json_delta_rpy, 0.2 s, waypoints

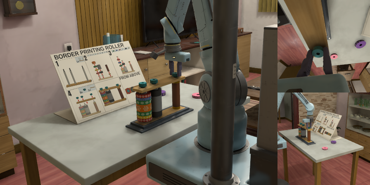R 414 -182 174, 0 0 -100, 100 2 0, 28. Base. Camera -436 779 489, 71 -64 -30, -68 -73 -5

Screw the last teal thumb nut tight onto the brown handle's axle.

{"arm": {"position": {"x": -1.0, "y": -4.8, "z": 0.0}, "rotation": {"roll": 0.0, "pitch": 0.0, "yaw": -22.4}, "grip": 0.26}, "base": {"forward": 0.0, "left": 0.5, "turn_left": 0.0}}
